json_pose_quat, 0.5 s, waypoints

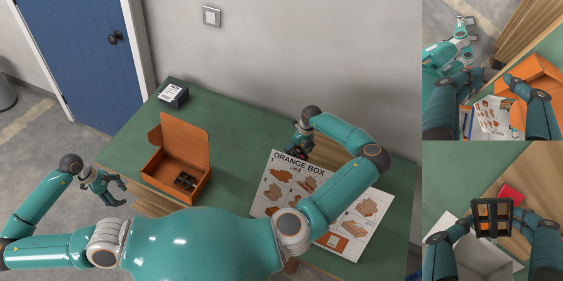R 529 -388 99, -1 0 -100, 37 -93 0, 62, tips 0 -39 145, 12 39 147, -12 39 147. L 304 307 131, 1 -50 -87, 100 0 2, 36, tips 0 27 146, 12 -26 146, -12 -26 146. Base. Camera -242 -19 1161, 62 0 -79, 1 -100 1
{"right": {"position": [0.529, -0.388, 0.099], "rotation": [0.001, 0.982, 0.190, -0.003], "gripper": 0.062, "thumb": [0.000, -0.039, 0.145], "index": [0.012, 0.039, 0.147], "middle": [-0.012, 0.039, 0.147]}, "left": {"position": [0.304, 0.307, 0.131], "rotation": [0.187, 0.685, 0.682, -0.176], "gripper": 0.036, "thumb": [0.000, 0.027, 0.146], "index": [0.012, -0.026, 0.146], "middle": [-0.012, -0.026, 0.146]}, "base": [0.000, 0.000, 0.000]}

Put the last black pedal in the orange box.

{"right": {"position": [0.553, -0.245, 0.097], "rotation": [0.002, 0.993, -0.115, -0.002], "gripper": 0.047, "thumb": [0.000, -0.011, 0.138], "index": [0.012, 0.016, 0.142], "middle": [-0.012, 0.016, 0.143]}, "left": {"position": [0.304, 0.308, 0.130], "rotation": [0.187, 0.684, 0.682, -0.176], "thumb": [0.000, 0.028, 0.146], "index": [0.012, -0.025, 0.146], "middle": [-0.012, -0.025, 0.147]}}
